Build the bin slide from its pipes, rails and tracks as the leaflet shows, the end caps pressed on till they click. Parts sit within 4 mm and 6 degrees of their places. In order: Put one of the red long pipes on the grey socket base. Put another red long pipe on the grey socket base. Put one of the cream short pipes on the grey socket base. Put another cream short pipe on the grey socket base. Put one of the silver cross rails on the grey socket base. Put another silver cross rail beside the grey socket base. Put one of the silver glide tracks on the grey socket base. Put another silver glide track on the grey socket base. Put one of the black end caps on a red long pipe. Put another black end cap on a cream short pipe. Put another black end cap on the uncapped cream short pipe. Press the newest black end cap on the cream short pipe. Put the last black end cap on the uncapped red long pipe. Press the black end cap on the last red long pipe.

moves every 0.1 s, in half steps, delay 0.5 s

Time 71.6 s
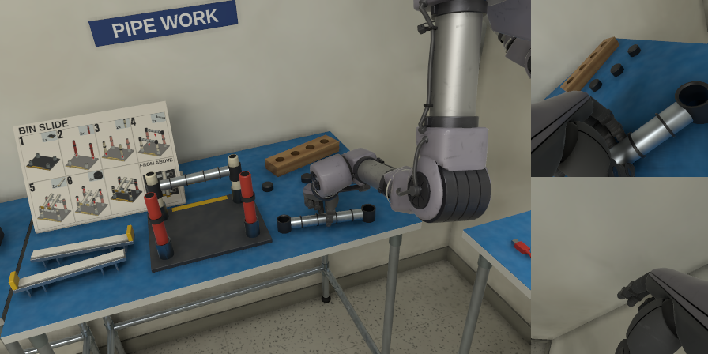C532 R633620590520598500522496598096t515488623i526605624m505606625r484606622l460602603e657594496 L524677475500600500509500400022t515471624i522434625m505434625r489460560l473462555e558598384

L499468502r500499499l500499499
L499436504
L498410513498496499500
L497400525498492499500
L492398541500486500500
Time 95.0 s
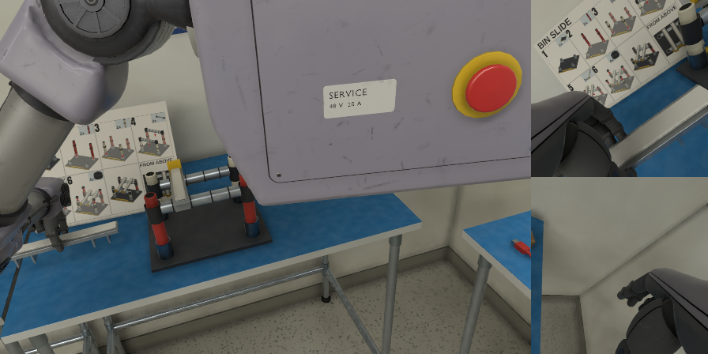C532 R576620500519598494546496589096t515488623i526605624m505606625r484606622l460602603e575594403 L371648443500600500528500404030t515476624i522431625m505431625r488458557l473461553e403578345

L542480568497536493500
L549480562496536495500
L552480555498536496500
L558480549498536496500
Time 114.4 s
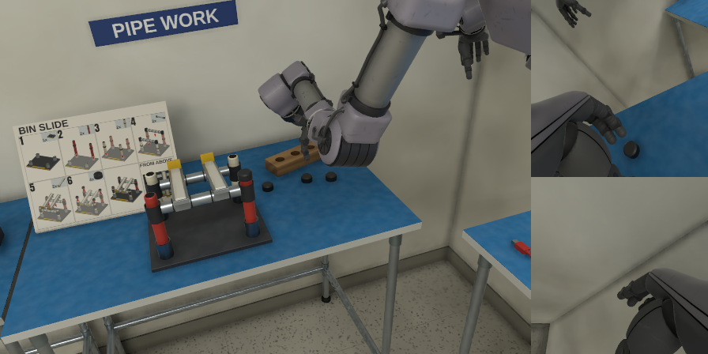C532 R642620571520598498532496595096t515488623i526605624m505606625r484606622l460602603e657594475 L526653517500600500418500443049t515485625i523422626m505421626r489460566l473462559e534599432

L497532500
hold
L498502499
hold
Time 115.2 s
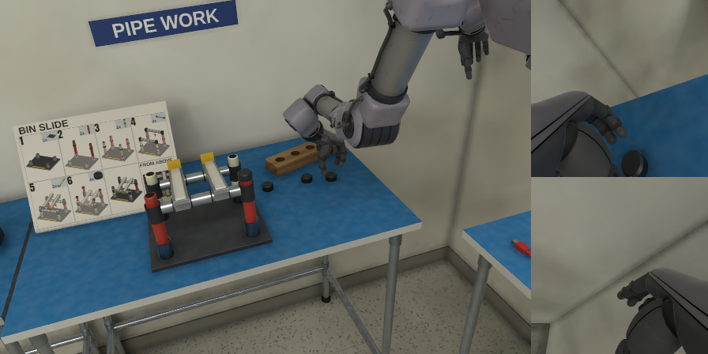C532 R642620571520598497532496595096t515488623i526605624m505606625r484606622l460602603e657594475 L534671528500600500426500433049t515485625i523422626m505421626r489460566l473462559e543597443

L499528502t500495500i499506500m500506500
L500516500t500496500i499506500m500505500
Lt500495500i499506500m500506500
Lt500495500i499506500m500506500
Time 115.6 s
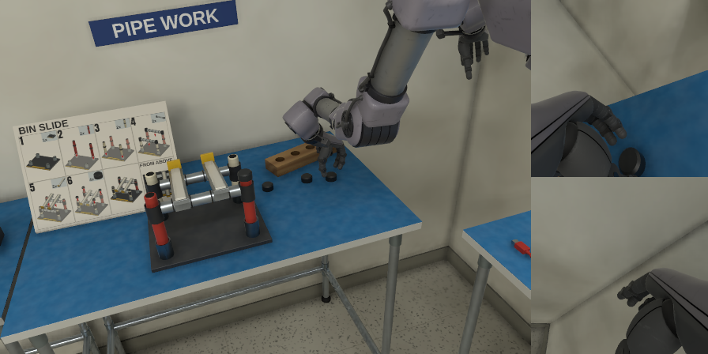C532 R642620571520598497532496595096t515488623i526605624m505606625r484606622l460602603e657594475 L534674527500600500426500433041t515482625i523426626m505425626r489460566l473462559e543596445

Lt500500499i500501500m500506500
Lt501494499i500504499m500502499
Lt501485496i499507497m500505497r500500498l500500498
Lt502476494i499511497m500508496r500500497
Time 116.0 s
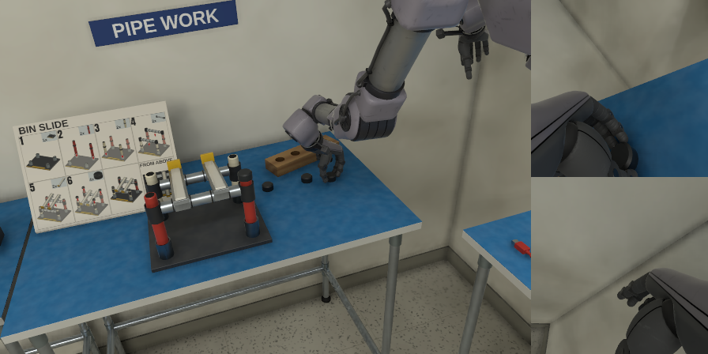C532 R642620571520598498532496595096t515488623i526605624m505606625r484606622l460602603e657594475 L534678528500600500426500433030t515478625i522433626m505431626r489460566l473462559e542595447

Lt502476493m500509496l500500497
L500496500i499511497m500510496r500500497
L496472499t503478494i499512496r500500497l500500498
L490444497500496500500l500500498
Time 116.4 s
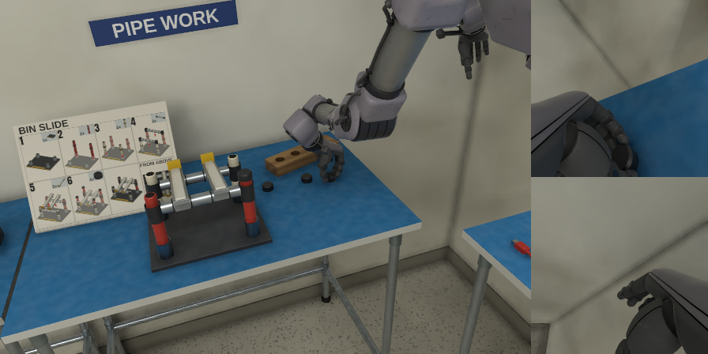C532 R642620571520598497532496595096t515488623i526605624m505606625r484606622l460602603e657594475 L534678528500600500426500433028t515477624i522435626m505434625r489460566l473462559e542595447

L468424489500488500500r500500497l500500498
L447422481500480500500
L424426475500474500500r500499497l500499498
L412438471498468499500
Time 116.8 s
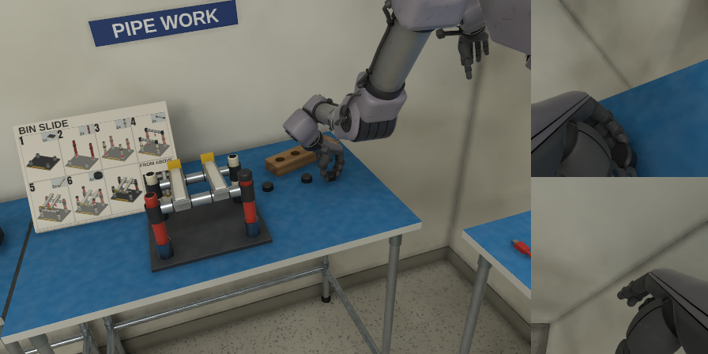C532 R642620571520598497532496595096t515488623i526605624m505606625r484606622l460602603e657594475 L534676528500600500426500433026t514475624i522435626m505433625r489460562l473462556e542596446

L406444469498466499500
L406446469500466500500r500499499l500499498
L406446469500466500500
L408444470500466500500
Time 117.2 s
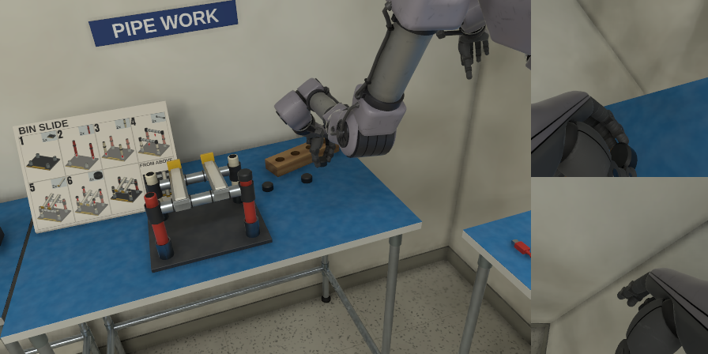C532 R642620571520598497532496595096t515488623i526605624m505606625r484606622l460602603e657594475 L523660524500600501435500424026t515475624i522435625m505434625r489460558l473462554e537599434

L408446470500466500500r500499499l500499499
L408446470500466500500
L406444469500464500500
L408448470500466500500
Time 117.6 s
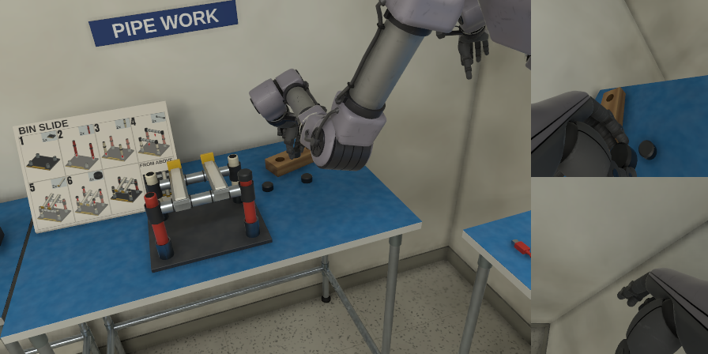C532 R642620571520598497532496595096t515488623i526605624m505606625r484606622l460602603e657594475 L503648518500600500456500410026t515475624i522435625m505434625r488458557l472461551e522597423

L408464470500466500500
L416488473500470500500
L447518481500480500500
L477538491500490500500
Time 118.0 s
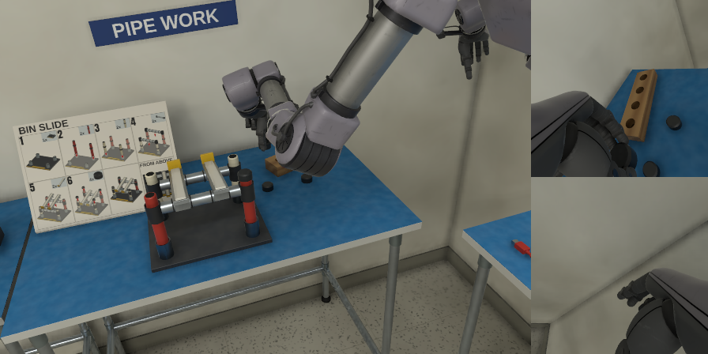C532 R642620571520598497532496595096t515488623i526605624m505606625r484606622l460602603e657594475 L483636511500600500481500402026t515475624i522435625m505434625r488457556l472460551e507590413

L497534498
L500512500500500503500
hold
L500500500
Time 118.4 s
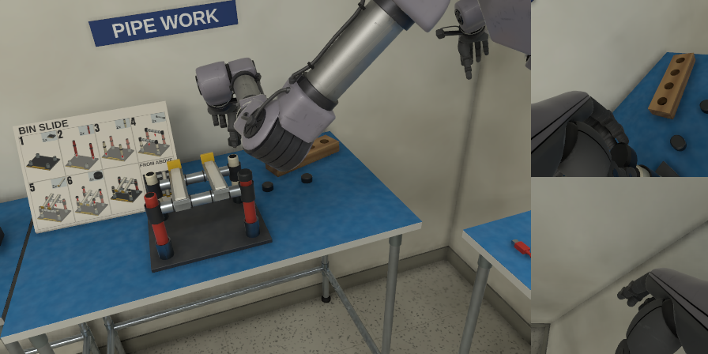C532 R642620571520598497532496595096t515488623i526605624m505606625r484606622l460602603e657594475 L466632506500600500502500400026t515475624i522435625m505434625r488457556l472460551e498583407

hold
L500506500502500497500
L500514500502500494500
L501520498
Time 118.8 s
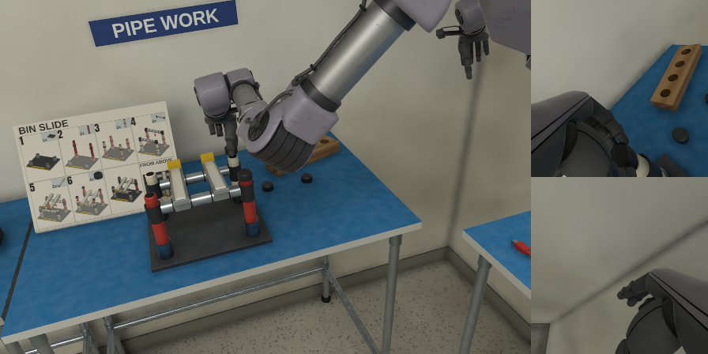C532 R642620571520598497532496595096t515488623i526605624m505606625r484606622l460602603e657594475 L466637506500600500503500400026t515475624i522435625m505434625r488457556l472460551e500584408

L502520501
L503520500
L500518500
hold
hold
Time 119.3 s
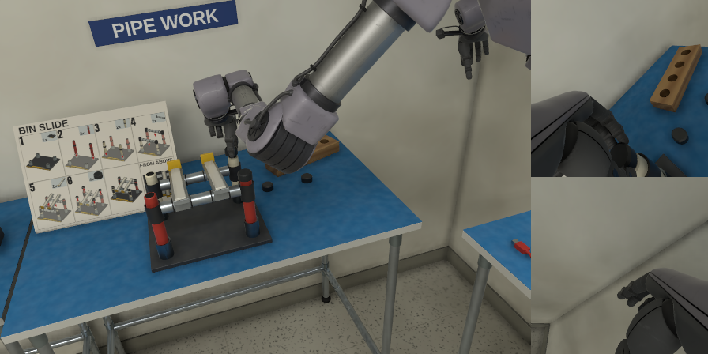C532 R642620571520598497532496595096t515488623i526605624m505606625r484606622l460602603e657594475 L466639506502600501503501400026t515475624i522435625m505434625r488457556l472460551e500585409

hold
Lt502483496i499508498m500507498
L500498500t501494499i500503499m500502499
Lt500501500i500499500m500499500
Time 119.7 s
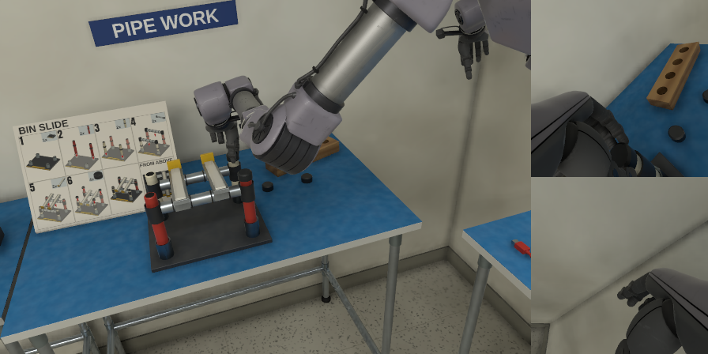C532 R642620571520598497532496595096t515488623i526605624m505606625r484606622l460602603e657594475 L466643506502600501503501400026t515476624i522435625m505434625r488457556l472460551e502586410

hold
Lm500499500
L500496500t500501500i500499500
L500476503499500502500t500502500i500497500m500497500
L499460512498500503500t500506500i501491500m500494500r500501503l500501502
L494472528498500503500m500494500r500502506l500501504
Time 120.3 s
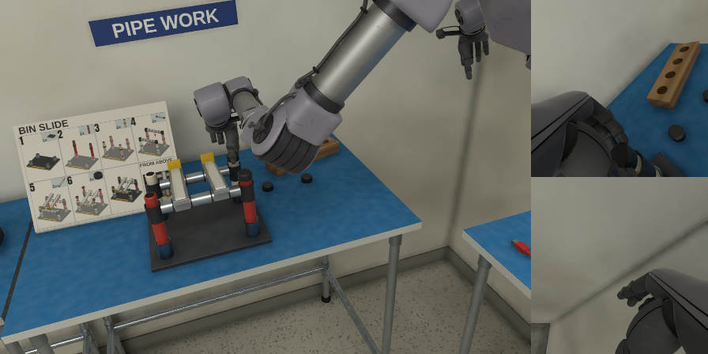C532 R642620571520598497532496595096t515488623i526605624m505606625r484606622l460602603e657594475 L466642506502600501503501400029t515477624i522434625m505432625r488457556l472460551e501586410

L495496541t500503500r500503507l500501504
L499518532t500499500m500498500r500501506l500501505
L502530511r500500504l500501504
L502536497r500500503l500501504
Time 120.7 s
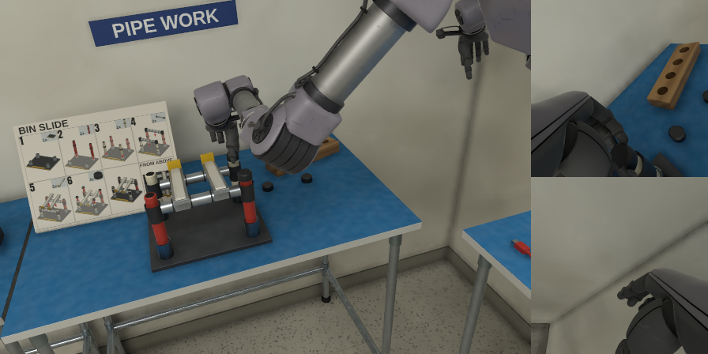C532 R642620571520598497532496595096t515488623i526605624m505606625r484606622l460602603e657594475 L466639506501600501503501400033t515479624i522432625m505430625r488457556l472460551e500585410

L507546490
L508546489t499494500
L509546487t498492500l500500501
Lt498490500
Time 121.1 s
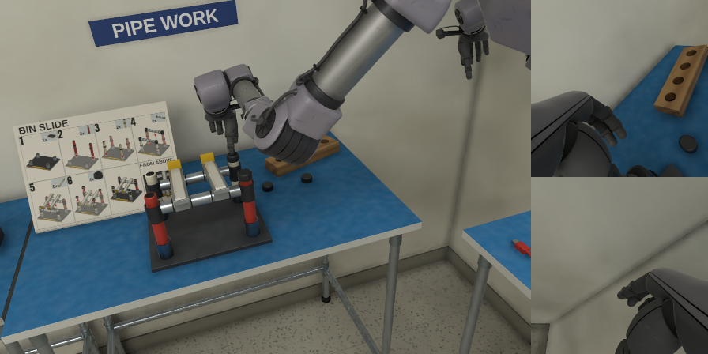C532 R642620571520598498532496595096t515488623i526605624m505606625r484606622l460602603e657593475 L465638513500600500503500400045t515484624i523424626m505425625r489460564l473462556e503586418

Lt497489501
L509540487t497488501
L508520489t497487501
L506498492t497490500i500497500m500496500
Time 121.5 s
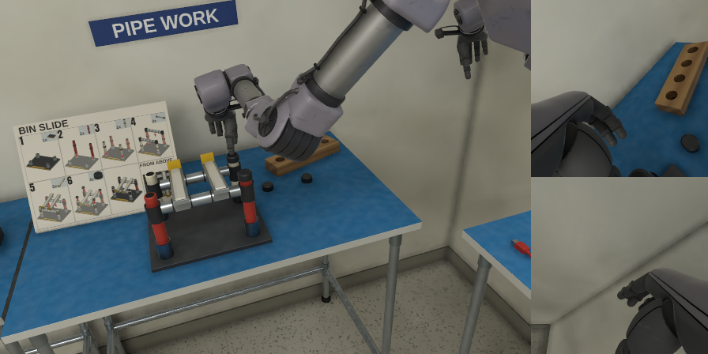C532 R642620571520598498532496595096t515488623i526605624m505606625r484606622l460602603e657593475 L464639514500600498504498400048t517488624i523424626m505425625r489460566l473462559e504587420

L507472497509498501500
L510454507509494501500t499497499
L525482513504482501500t501505500
L542526518502470501500t501508500
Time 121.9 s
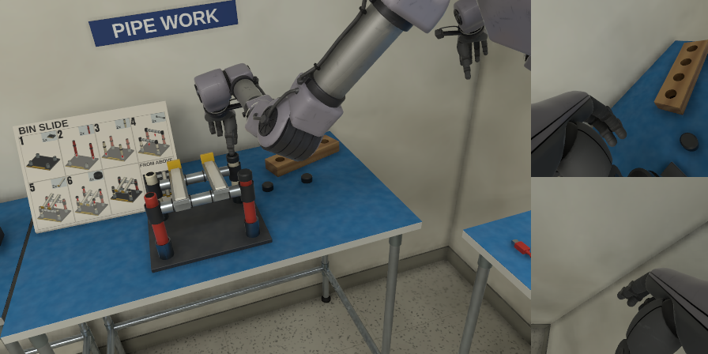C532 R642620571520598498532496595096t515488623i526605624m505606625r484606622l460602603e657594475 L465639513500600496504496400046t516486625i523424626m505425625r489460566l473462560e504587420

L556562521500464500500
L554576521500462500500t501504500
L551582522502462501500
L551588522502464501500
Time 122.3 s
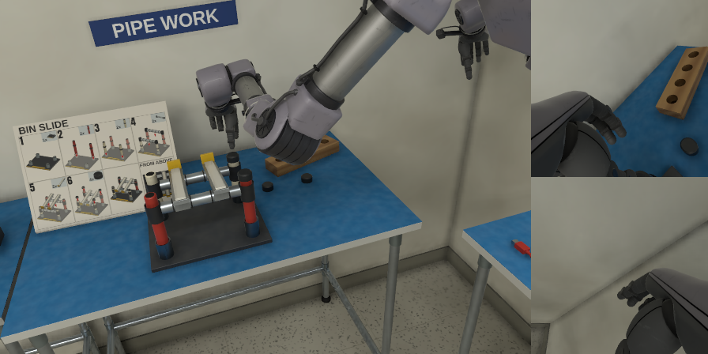C532 R642620571520598497532496595096t515488623i526605624m505606625r484606622l460602603e657594475 L466633513500600499507499400041t513477624i523422626m505421625r489460566l473462560e504587417

L543592519499470502500
L531592515499478502500
L519580508502488501500
L509560501502494501500
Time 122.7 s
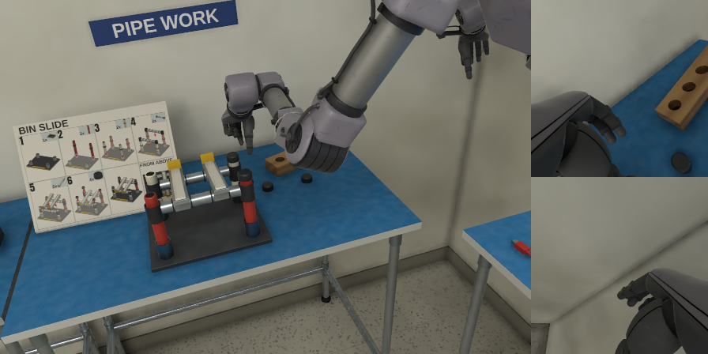C532 R642620571520598498532496595096t515488623i526605624m505606625r484606622l460602603e657594475 L477646518501600500534500406048t515485625i523421626m505421625r489460566l473462560e522597422

L503532500
hold
hold
hold
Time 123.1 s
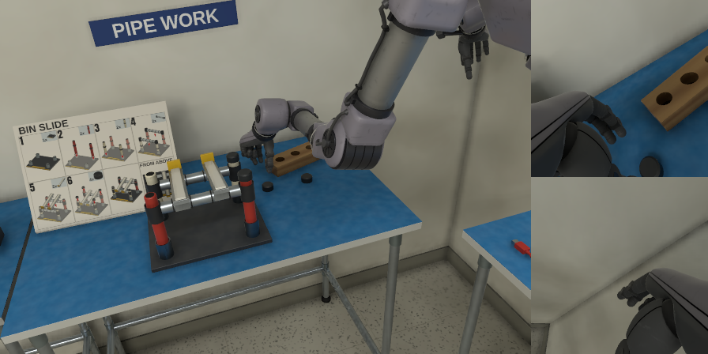C532 R642620571520598498532496595096t515488623i526605624m505606625r484606622l460602603e657594475 L486665521500600500551499414049t515485625i523421626m505421625r489460566l473462560e534600430

hold
hold
L498518499t500496500i500504500m500503500
L498534499t500494500i500505500m500505500
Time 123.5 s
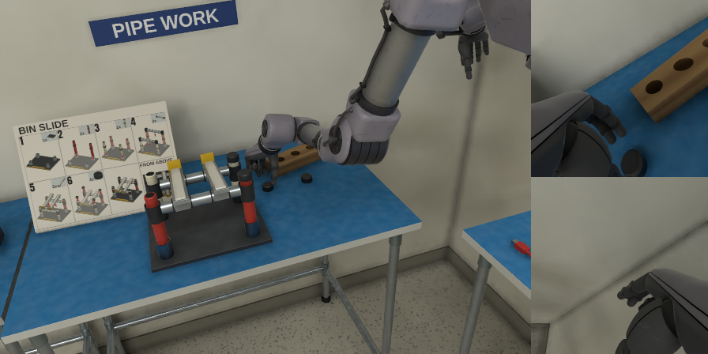C532 R642620571520598497532496595096t515488623i526605624m505606625r484606622l460602603e657594475 L486671522500600500553500415049t515485625i523421626m505421625r489460566l473462560e535600432

L500536500i500505500m500505500
L500530500t500495500i499505500m500505500
L500518500t500496500i499505500m500505500
Lt500496500i499506500m500505500
Lt500495500i499506500m500505500
Lt500495500i499506500m500505500
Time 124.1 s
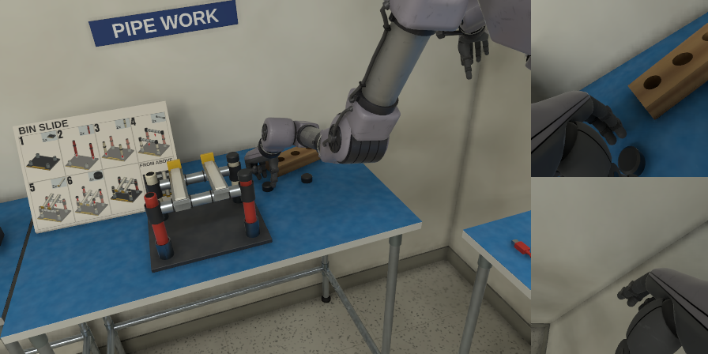C532 R642620571520598498532496595096t515488623i526605624m505606625r484606622l460602603e657594475 L486675521500600500553500415041t515481625i523425626m505424625r489460566l473462560e535599434

Lt500499500i500501500m500501500
Lt501491498i500504499m500503499r500500499l500500499
Lt501482495i499508497m500507497r500500497l500500497
Lt502477493i499511496m500510496
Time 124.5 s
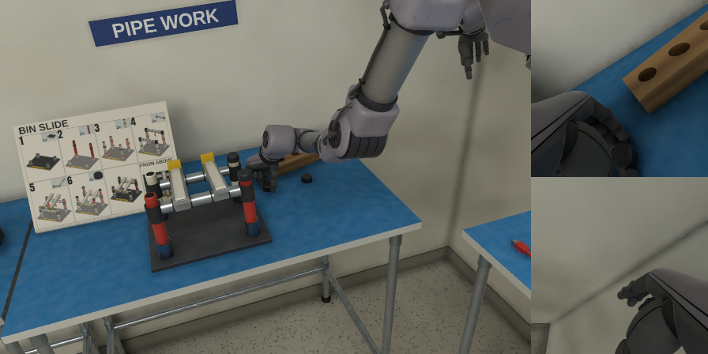C532 R642620571520598498532496595096t515488623i526605624m505606625r484606622l460602603e657594475 L486678522500600500553500415032t515477625i522431626m505430625r489460566l473462560e535599435

L500496500r500500497
L500472500t502478494i499512497m500511496r500500497l500500498
L500444500l500500498
L498418499r500500497l500500498
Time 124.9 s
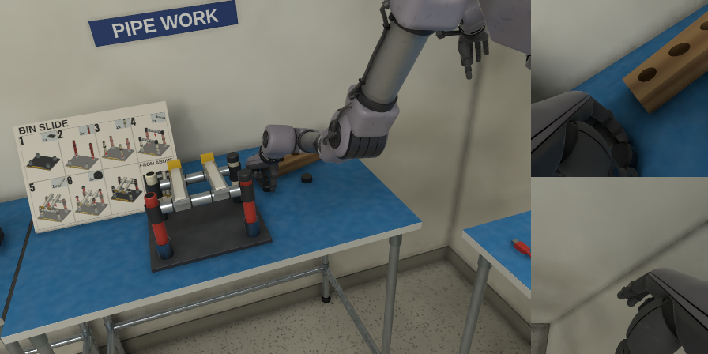C532 R642620571520598497532496595096t515488623i526605624m505606625r484606622l460602603e657594475 L486678521500600500553500415027t515475625i522433626m505432625r489460565l473462558e535599435

L500400500r500499497l500500498
L499390502
L496390502t503478493r500499498l500499498
L486394499
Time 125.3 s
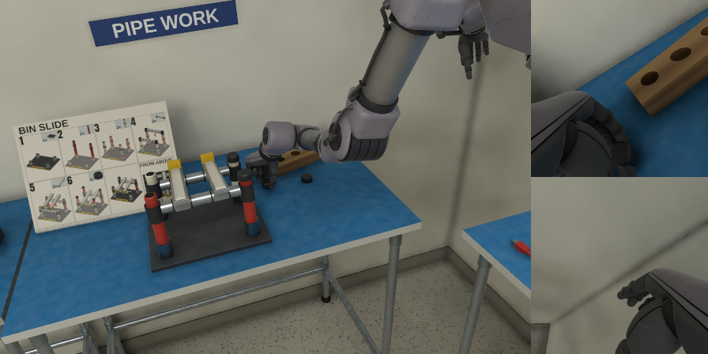C532 R642620571520598497532496595096t515488623i526605624m505606625r484606622l460602603e657594475 L486672521500600500553500415026t515474624i522434625m505432625r489460561l473462556e535600432

L468400499498498499500r500499498l500499498
L438422500498496499500
L414446499500496500500
L397468495500494500500r500499499l500499499
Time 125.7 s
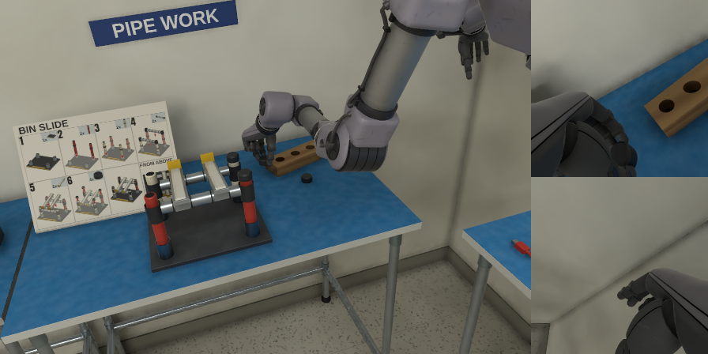C532 R642620571520598497532496595096t515488623i526605624m505606625r484606622l460602603e657594475 L486650521500600501553501415026t515474624i522434625m505432625r488459558l473462553e532600426

L392480489500492500500
L393488477500492500500
L399490466500494500500
L402488454502494501500
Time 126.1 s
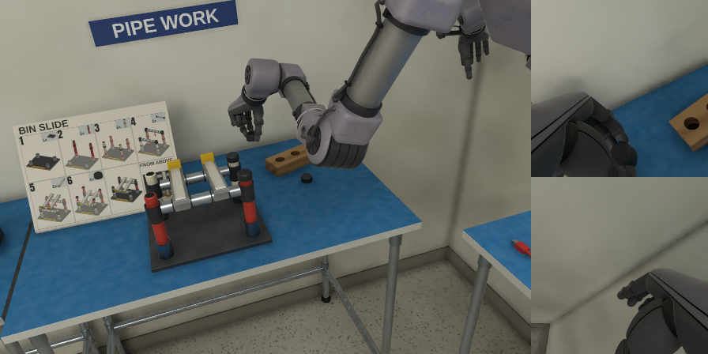C532 R642620571520598498532496595096t515488623i526605624m505606625r484606622l460602603e657594475 L474634521500600500555500416026t515474624i522434626m505432625r488458556l473461552e520596426

L405488444502494501500
L411490438500492500500
L410488437500492500500
L411488438499494502500
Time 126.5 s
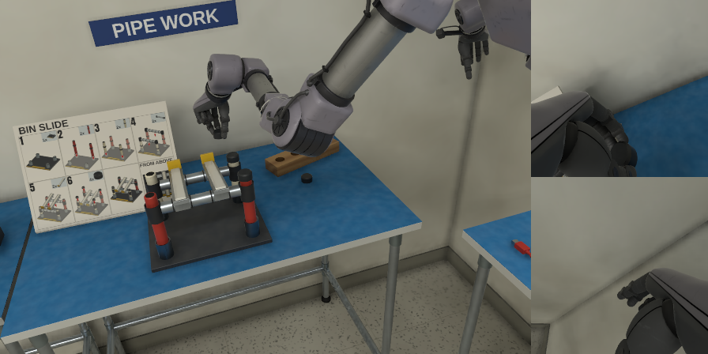C532 R642620571520598498532496595096t515488623i526605624m505606625r484606622l460602603e657594475 L452630517500600500559500419026t515474624i522434626m505432625r488457555l472460551e506587426

L416494439499494502500
L419512441500494500500
L430532450502494501500
L458546470
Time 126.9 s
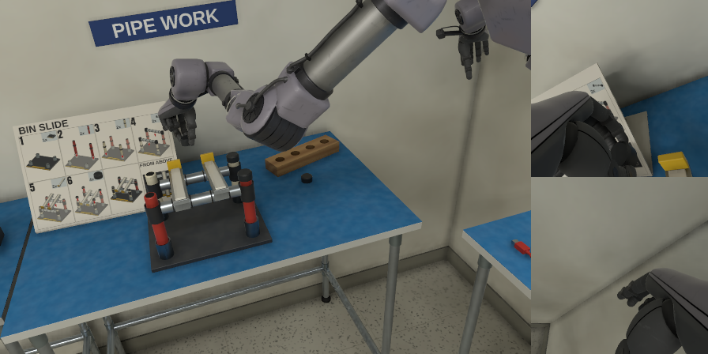C532 R642620571520598497532496595096t515488623i526605624m505606625r484606622l460602603e657594475 L432628504500600500563500422026t515474624i522434626m505432625r488457555l472460551e495579419

L484548488
L498532499
hold
hold
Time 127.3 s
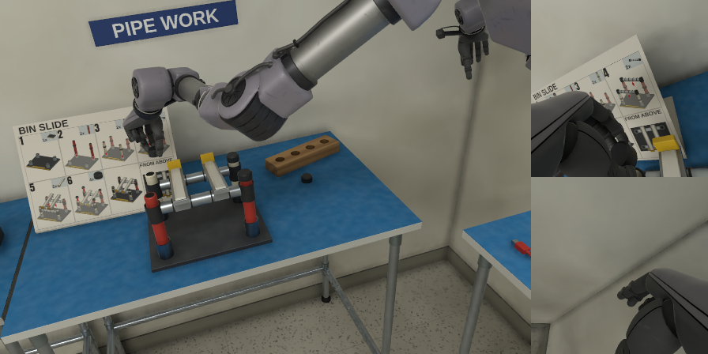C532 R642620571520598498532496595096t515488623i526605624m505606625r484606622l460602603e657594475 L415630492500600501566500425026t515474624i522434626m505432625r488457555l472460551e489572418

hold
L502508501
L502516501
L502518501
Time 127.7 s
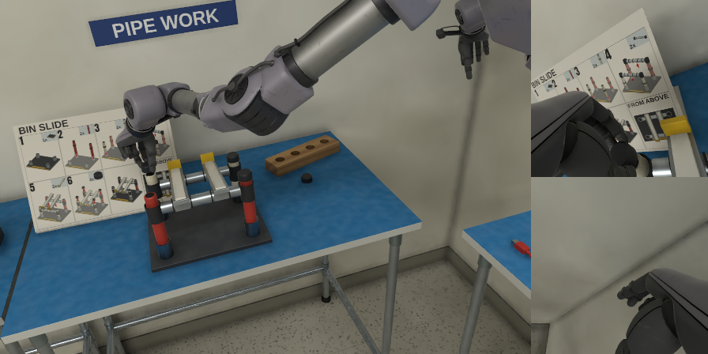C532 R642620571520598498532496595096t515488623i526605624m505606625r484606622l460602603e657594475 L413637491500600501566501425026t515474624i522434626m505432625r488457555l472460551e490573421

L502520501
L502520501
L502518501
L500510500
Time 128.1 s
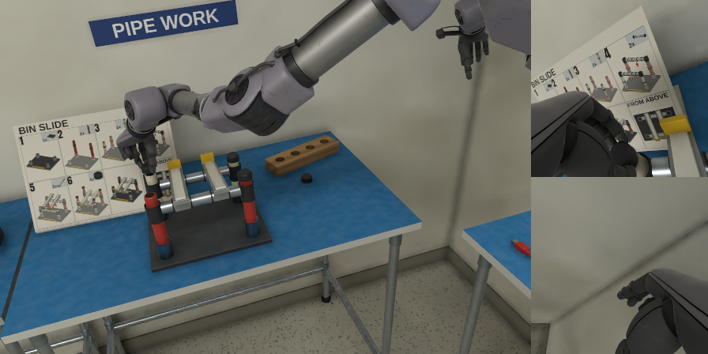C532 R642620571520598497532496595096t515488623i526605624m505606625r484606622l460602603e657594475 L413638491500600501567501425026t515474624i522434626m505432625r488457555l472460551e491574422

hold
hold
hold
L501500498t501489497i500506498m500506498
